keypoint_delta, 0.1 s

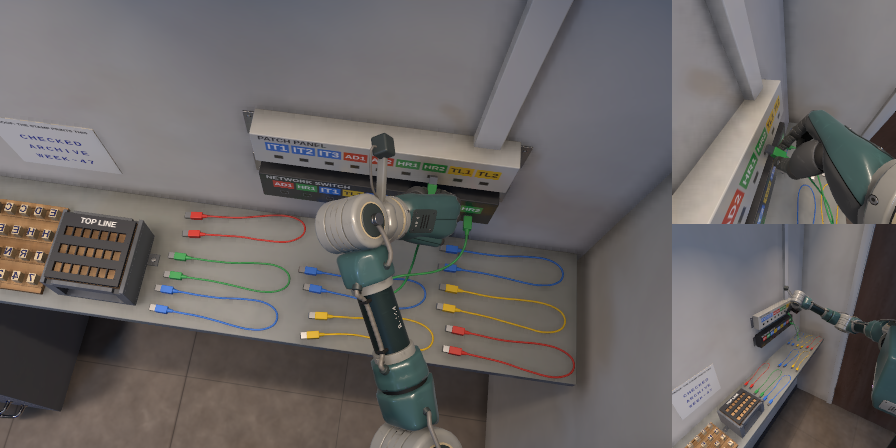R 148 894 418, 11 78 62, 98 2 -21, 2, tips 14 34 125, 16 58 127, 6 45 63, -10 43 56, -22 42 51. Base. Camera 2076, 0 93 38, 100 0 0

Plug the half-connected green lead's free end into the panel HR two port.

R500500501504500498495500500t504518494i503482494m500499500r500500500l501500501 B500500500
